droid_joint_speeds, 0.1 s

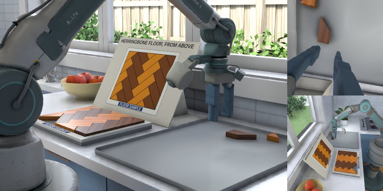R joints -11 40 84 1 56 -89, 643 117 66, -1 1 -100, -99 -16 1, 44. Torso joints 196. Base. Camera -115 -853 379, 47 86 -20, 88 -48 -1

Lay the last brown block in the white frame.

[0.20, 0.21, -0.32, 0.00, 0.11, -0.40, 0.52, 0.000, 0.000, 0.000, 0.00]
